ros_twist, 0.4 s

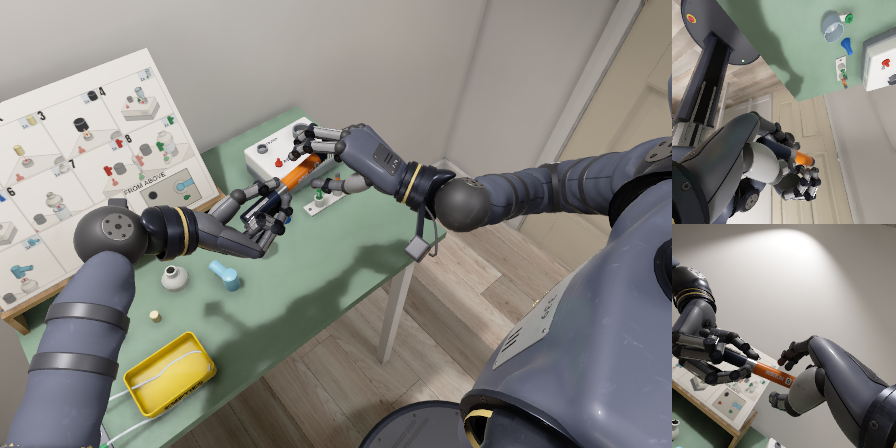R 477 -25 313, 80 31 -50, 50 11 86, 42, tips 15 18 124, 24 75 125, 7 75 126, -10 40 61, -21 39 55. L 479 37 305, -1 -99 14, 40 12 91, 12, tips 16 -33 124, 24 -60 125, 7 -59 125, -10 -43 56, -22 -42 51. Base. Camera 136 288 786, 41 -45 -80, -73 -68 1

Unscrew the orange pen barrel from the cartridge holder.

right_twist: {linear: {x: 0.005, y: -0.030, z: 0.005}, angular: {x: 0.61, y: 1.31, z: 0.36}}
right_gripper: {position: 0.043}
right_thumb: {thumb_x: 0.000, thumb_y: 0.000, thumb_z: 0.000}
right_index: {index_x: 0.000, index_y: 0.000, index_z: 0.000}
right_middle: {middle_x: -0.002, middle_y: 0.000, middle_z: 0.000}
right_ring: {ring_x: 0.000, ring_y: 0.000, ring_z: 0.002}
right_little: {little_x: -0.001, little_y: -0.001, little_z: 0.003}
left_twist: {linear: {x: 0.000, y: 0.000, z: 0.000}, angular: {x: 0.00, y: 0.00, z: 0.00}}
left_gripper: {position: 0.000}
left_thumb: {thumb_x: 0.000, thumb_y: 0.000, thumb_z: 0.000}
left_index: {index_x: 0.000, index_y: 0.000, index_z: 0.000}
left_middle: {middle_x: 0.000, middle_y: 0.000, middle_z: 0.000}
left_ring: {ring_x: 0.000, ring_y: 0.000, ring_z: 0.000}
left_little: {little_x: 0.000, little_y: 0.000, little_z: 0.000}
cmd_vel: {linear: {x: 0.000, y: 0.000}, angular: {z: 0.000}}
